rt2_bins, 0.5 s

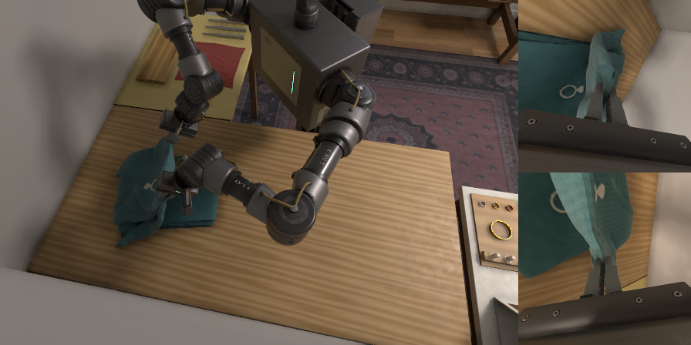R 534 -55 198, 48 -28 -83, 71 -43 56, 5. L 636 124 192, 56 -32 -76, 66 -38 65, 7. Base. Camera 553 583 1016, -22 -40 -89, -85 53 -3

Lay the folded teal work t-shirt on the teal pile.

0 109 140 106 134 137 128 255 109 140 106 134 138 128 245 128 128 128
